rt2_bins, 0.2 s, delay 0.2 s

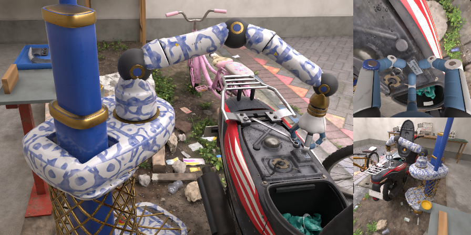R 403 -477 26, 1 7 -100, -17 -98 -7, 29, tips 0 -23 133, 19 11 132, -19 11 133. Base. Camera -672 -775 705, 68 55 -49, 64 -76 3

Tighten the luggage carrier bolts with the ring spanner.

0 123 129 129 128 128 125 205 128 128 128 128 128 128 128 128 128 128 128 128
